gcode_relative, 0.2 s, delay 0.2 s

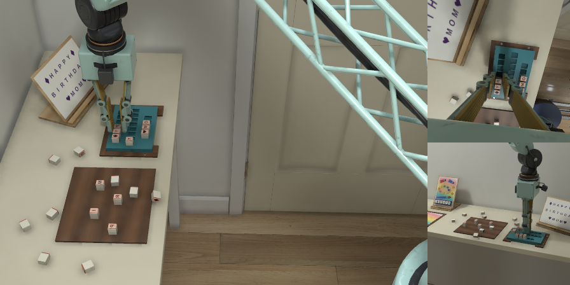R 663 -660 42, 1 0 -100, -100 0 -1, 23. Base. Camera 406 424 1035, 1 -71 -70, -100 -2 1

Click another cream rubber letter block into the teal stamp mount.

G91 G1 X-2.9 Y23.3 Z12.8
